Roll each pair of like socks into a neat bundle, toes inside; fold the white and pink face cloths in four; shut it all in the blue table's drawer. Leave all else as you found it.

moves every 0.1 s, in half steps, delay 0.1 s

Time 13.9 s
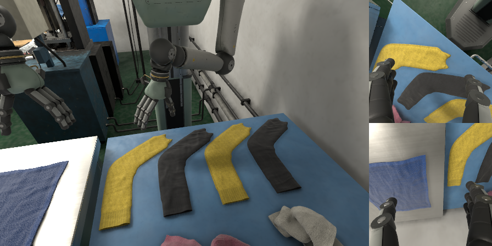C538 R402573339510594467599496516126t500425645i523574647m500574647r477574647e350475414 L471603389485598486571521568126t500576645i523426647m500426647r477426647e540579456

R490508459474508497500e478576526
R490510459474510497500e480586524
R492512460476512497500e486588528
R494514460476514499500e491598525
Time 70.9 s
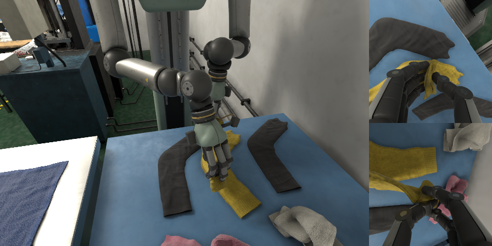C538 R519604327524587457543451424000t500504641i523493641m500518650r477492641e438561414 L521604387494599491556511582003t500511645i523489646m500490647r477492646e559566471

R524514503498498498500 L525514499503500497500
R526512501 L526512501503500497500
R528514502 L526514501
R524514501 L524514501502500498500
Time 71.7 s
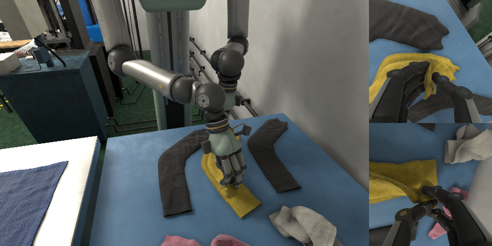C538 R530612327525587457543450425000t500504641i523493641m500518650r477492641e445558410 L532612387498600497556504582003t500511645i523489646m500490647r477492646e557566473

R516522501 L516522499502500498500
R514522501 L514524503502500498500
R514524501 L512524502503498497500
R514526503 L514526501503500497500
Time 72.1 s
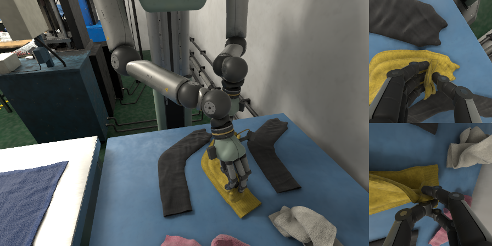C538 R534618327525587457543450425000t500504641i523493641m500518650r477492641e448557409 L536618387499600499556502583003t500511645i523489646m500490647r477492646e555566473

R512524502 L514524501502500498500
R508516502 L508518502
L502506500500500498500
R500500502
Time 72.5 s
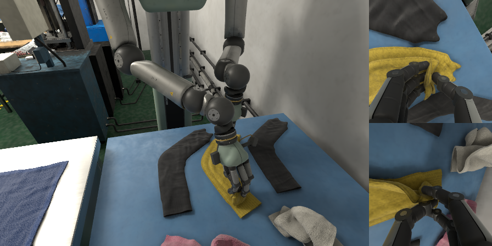C538 R536622327525587457543450425000t500504641i523493641m500518650r477492641e451556408 L538622387500600500556500583003t500511645i523489646m500490647r477492646e553567473

hold
hold
hold
L497504503
L497510503
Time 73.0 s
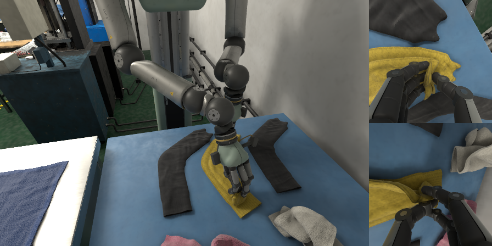C538 R536622327525586457543450425000t500504641i523493641m500518650r477492641e451556408 L538622387500600500556500583003t500511645i523489646m500490647r477492646e554567473

R498498500 L497514503
L497512503
L497512503
L497514503
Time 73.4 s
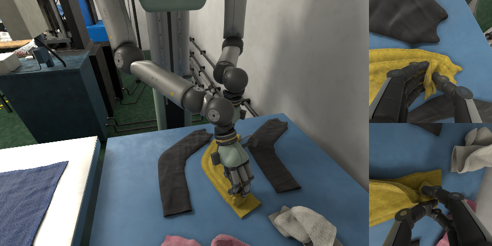C538 R536622327525586457543450425000t500504641i523493641m500518650r477492641e451556408 L537625387500600500556500583003t500511645i523489646m500490647r477492646e552567474

R498498500 L497514503
L497510503
L497506503
hold
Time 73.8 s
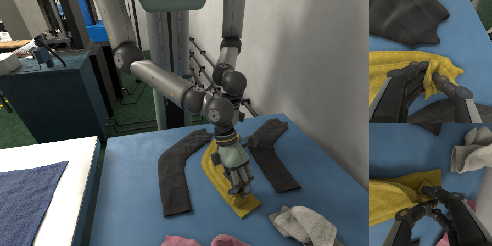C538 R536622327525586457543450425000t500504641i523493641m500518650r477492641e451555408 L537628388500600500556500583003t500511645i523489646m500490647r477492646e550567475

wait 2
R500498498t500509493i500503501m500479491r500503501
R503496497t500491501i500517505m500493495r500517505
R503494497t500473504i500527505m500509497r500530506
R500492500t500467505i500531504m500512497r500533505
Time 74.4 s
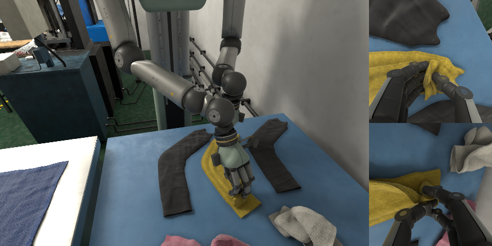C538 R536622326525586457543450425000t500502640i523501644m500517649r477499643e452555407 L537628388500600500556500583003t500511645i523489646m500490647r477492646e550567475

R498490502t500468504m500518499
R495488503t500477501i500518500m500511499r500518500
R497490505t500487500i500510500
R497490505t500494500m500501500
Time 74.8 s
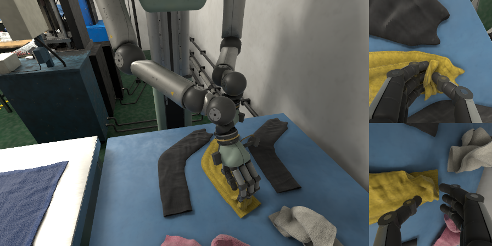C538 R536620326525586457543450425046t500469645i523529646m500532646r477529647e451555408 L537628388500600500556500583003t500511645i523489646m500490647r477492646e550567475

R497490503
R497490503
R497490505
R497488503
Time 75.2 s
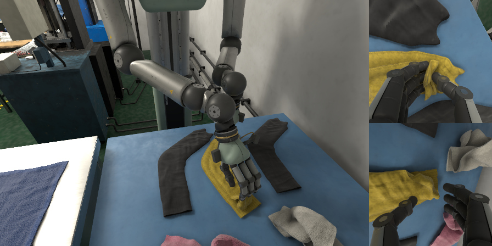C538 R536618327525587457543450425050t500466645i523532646m500533647r477533646e450556408 L537628388500600500556500583003t500511645i523489646m500490647r477492646e550567475

R495488503
R495490503
R497490505
R497488505
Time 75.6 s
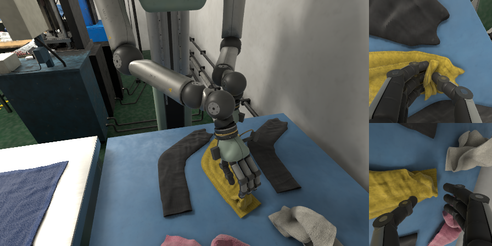C538 R535616327525586457543450425050t500465645i523532646m500533647r477533646e449556409 L537628388500600500556500583003t500511645i523489646m500490647r477492646e550567475

R497490503
R497490503
hold
hold
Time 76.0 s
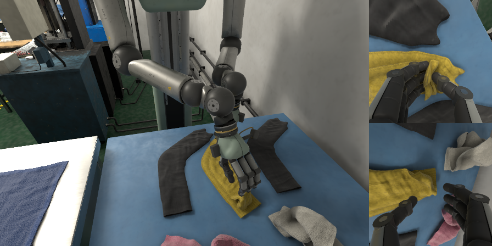C538 R535614328525586456543450425050t500465645i523532646m500533647r477533646e449557409 L537628388500600500556500583003t500511645i523489646m500490647r477492646e550567475

hold
R476480509502502500500 L499494504500502500500t500500499i500498501m500501500r500498501
R454464517502504502500 L501488504500504502500t500506500i500494501m500495500r500493501
R444456521502504502500 L503484507498504502500t500512500i500490501m500489500r500487501
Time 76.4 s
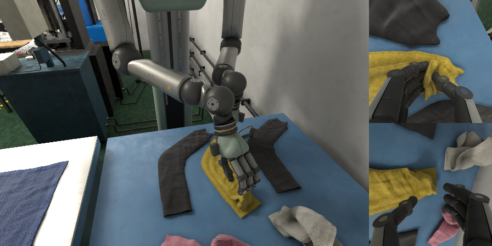C538 R532612329524587457542451424050t500465645i523532646m500533647r477533646e445558411 L537627388500600500557500582004t500511645i523488646m500490647r477492646e550567475

R444458521504504501500 L501482506498502502500t500513500i500490500m500488499r500486500
R443464519504504501500 L503484507498502502500
R441472516503504503500 L503484505496502501500
R438480513505504503500 L505486507496502501500i500498500
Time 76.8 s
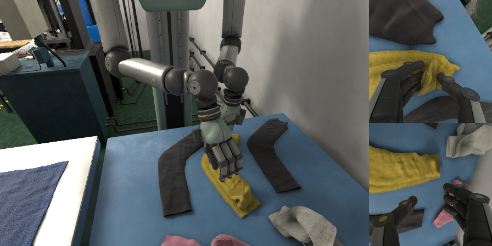C538 R520604333522588458541453422050t500465645i523532646m500533647r477533646e437562417 L538624389499600498559502581027t500523645i523478647m500479646r477478647e551567478

R434486513505504503500 L506488509498502502500
R434490514503506503500 L508490512498504502500m500499500
R432490514503506503500 L508490512498504502500
R432490514505504503500 L508490512498504502500
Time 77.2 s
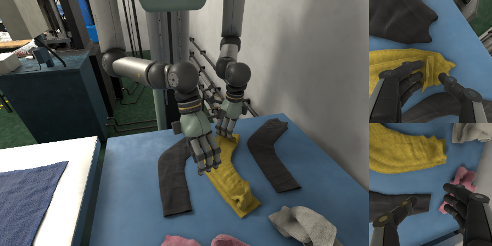C538 R505601335519590460538456419050t500465645i523532646m500533647r477533646e432564425 L540622391497600496560505580030t500524645i523477647m500477646r477477647e550566481

R432492512505506503500 L508492512498504502500
R434490513505506503500 L508490510497504503500
R434490514503506503500 L510490510498504502500e496498507
R434490514503504503500 L508490512498504502500e500498508
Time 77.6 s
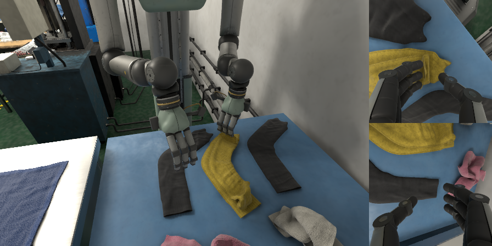C538 R491599338516592463536460416050t500465645i523532646m500533647r477533646e430566433 L541620393495600495563507578030t500524645i523477647m500477646r477477647e549566484

R438492511503504503500 L508492512498504502500
R460494508504504501500
L502498502
hold
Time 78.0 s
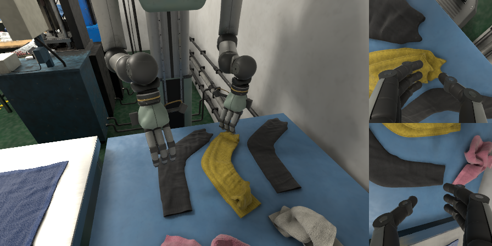C538 R480598340515593465534462414050t500465645i523532646m500533647r477533646e431567438 L543619394494600493564509576030t500524645i523477647m500477646r477477647e548566486

R500500502500500502500
L500498502
hold
hold
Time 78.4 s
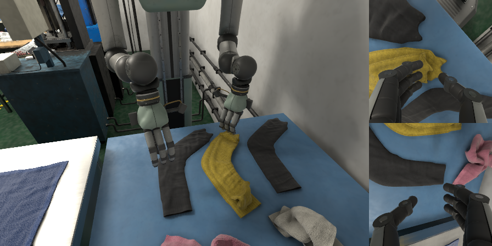C538 R480598340514593465534462414050t500465645i523532646m500533647r477533646e430567438 L543619394494600493564509576030t500524645i523477647m500477646r477477647e548566486

hold
R502498500
R504498501
hold
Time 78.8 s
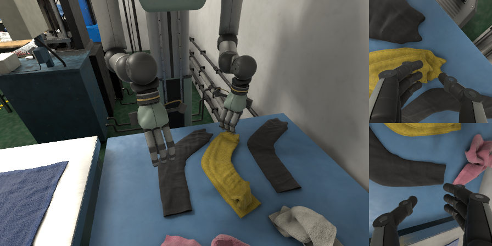C538 R481598340514593465534462414050t500465645i523532646m500533647r477533646e430567437 L543619394494600494564509576030t500524645i523477647m500477646r477477647e548566486

hold
hold
L502506502498500502500
L505514503
L507518506497500503500
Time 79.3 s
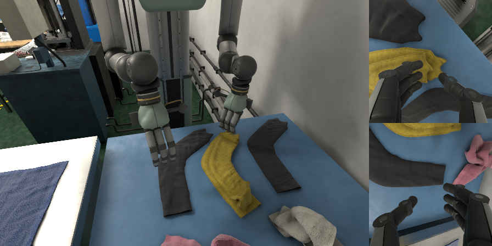C538 R481598340514593465534462414050t500465645i523532646m500533647r477533646e430567437 L543620394494600493564510576030t500524645i523477647m500477646r477477647e545566486

L507518504495500503500
L507520506
L507518504498500502500
L505518503498500502500
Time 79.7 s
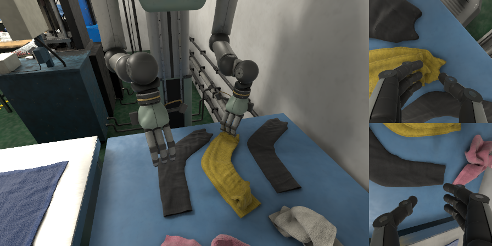C538 R481598340514593465534462414050t500465645i523532646m500533647r477533646e430567437 L545624395492599491564512576030t500524645i523477647m500477646r477477647e536565487

L502518502
L498520502
L498518500
L498510500
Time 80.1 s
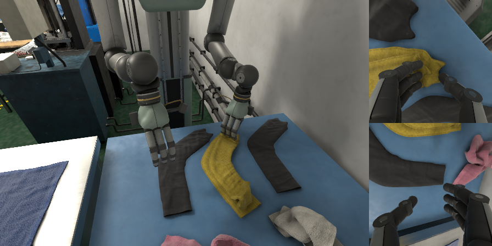C538 R481598340514593465534462414050t500465645i523532646m500533647r477533646e430567437 L545628395491599490564513576030t500524645i523477647m500477646r477477647e531565487

hold
hold
hold
hold
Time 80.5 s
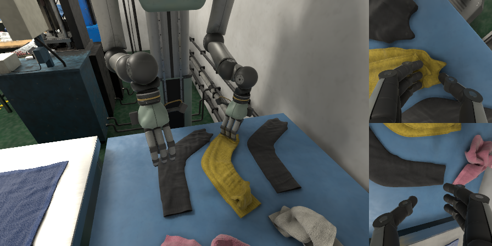C538 R481598340514593465534462414050t500465645i523532646m500533647r477533646e430567437 L545628395492599490564513576030t500524645i523477647m500477646r477477646e532565487

hold
R500498502 Lm500500501e490496510
hold
hold
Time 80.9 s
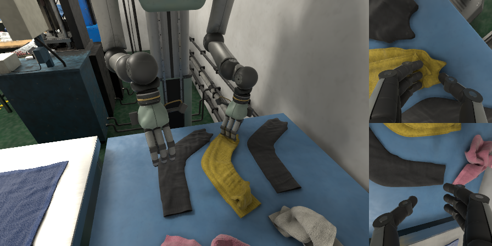C538 R481598340514593465534462414050t500465645i523532646m500533647r477533646e430566437 L545628394492599490564513576029t500524645i523477647m500477647r477477646e532564488

L500504502t500502501
hold
hold
Lm500499500
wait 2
Lr500499501e502504490
Le505506485
Lt500503501e511508478
L502506502e513508470
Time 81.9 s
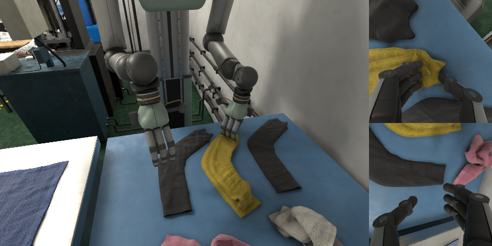C538 R480598340514593465534462414050t500465645i523532646m500533647r477533646e430566437 L545628394491599490564513576030t500524645i523477647m500477647r477477647e532564488

Le520512463
Lm500500499e524508464
Lt500500501i500502500m500503500r500503500e522502472
L500506502498500502500t500496500i500505500m500505500r500506500e470488516
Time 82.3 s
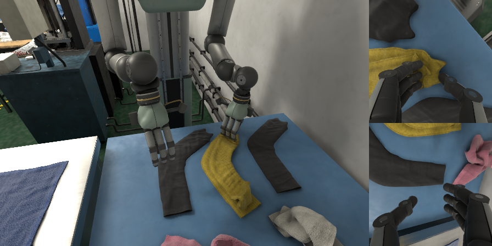C538 R480598340514593465534462414050t500465645i523532646m500533647r477533646e430567437 L545628394492599490564513576029t500524645i523477647m500477646r477477647e533566485

L498504500495500505500t500495500i500505500e520502476
Re502498498 L496506499495500505500t500495500i500505500m500505500r500506500e529506467
L500500500500500500500t500497501i500505500m500505500r500506500e501500496
Lt500496501i500505500m500505500r500506500e480484516
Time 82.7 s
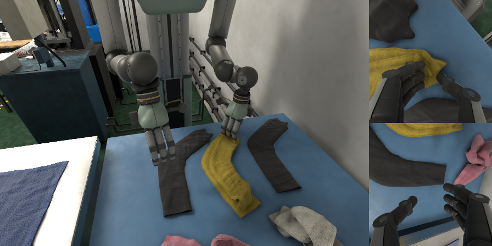C538 R481598340514593465534462414050t500465645i523532646m500533647r477533646e431568437 L546629394491599489564514576019t500519645i523483647m500483647r477484647e533567484

Lt500496500i500505500m500505500r500506500
Lt500495500i500505500m500505500r500505500
Lt500495500i500505500m500505500
Lt500495500
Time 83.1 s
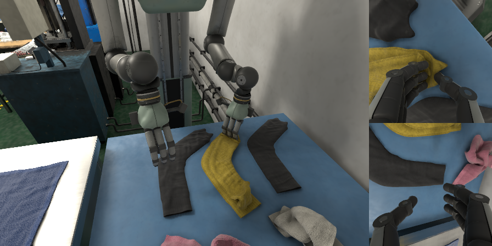C538 R480598340514593465534462414050t500465645i523532646m500533647r477533646e430568437 L546629394491599489564514576009t500514645i523488647m500488647r477490647e532566485

Lt500494498i500504499m500504499r500504499
Lt500486494i500508497m500508497r500509497
Lt500484492i500510496m500510496r500511496
Lt500502502i500498501m500500501r500497501
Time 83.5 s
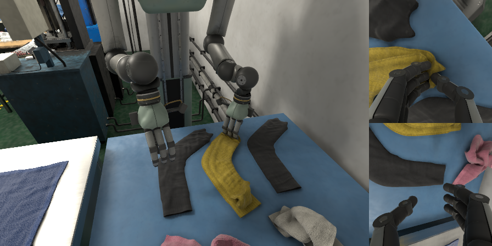C538 R481598340514593465534462414050t500465645i523532646m500533647r477533646e430568437 L546629394491599489564514576000t500508643i523495645m500490646r477497645e532566485

Li500495502
Lt500505502m500501500
Lt500504502
Lt500502500
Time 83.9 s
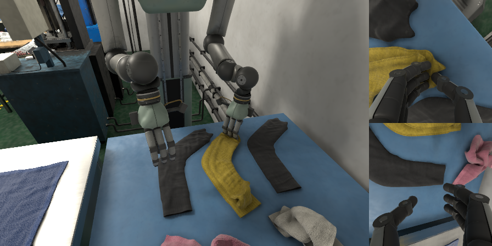C538 R481598340514593465534462414050t500465645i523532646m500533647r477533646e430568437 L546629394491599489564514576004t500511645i523491646m500490647r477491647e532566485

Lt500499500
Lt500499500
Lt500496500i500502500m500503500r500503500
Lt500495500i500504500m500505500r500505500
L500502500t500494500r500505500
Lt500494499i500504500m500506499r500506499
Lt500498499i500504500m500502499r500506500
Li500505500
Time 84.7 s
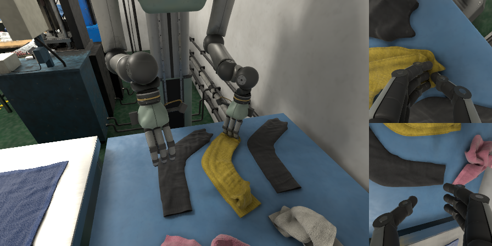C538 R480598340514593465534462414050t500465645i523532646m500533647r477533646e430568437 L546629394491599489564514576001t500509646i523495646m500491648r477497647e532566485

Lt500494497i500501499m500505498r500501499
Lt500485493i500504497m500510496r500504497
Lt500477488i500508495m500514494r500508495
Lt500474485i500510495m500516493r500509495
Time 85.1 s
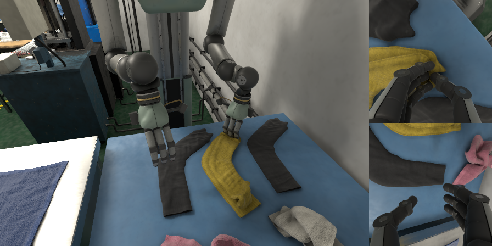C538 R481598340514593465534462414050t500465645i523532646m500533647r477533646e430568437 L546629394491599489564514576000t500508645i523500644m500490647r477502644e532566485

Lm500517493
Li500504498
hold
L500498502i500501499
L498490500503500497500
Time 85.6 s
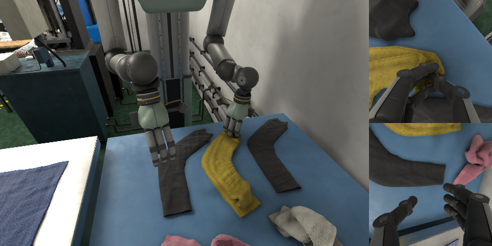C538 R481598340514593465534462414050t500465645i523532646m500533647r477533646e430568437 L546629394491599489563514576000t500506645i523506642m500488647r477508641e532566485

L497484497505500495500
L497480497507500495500t500479487
L496480499507498497500m500522491
L496480499507498497500t500484490
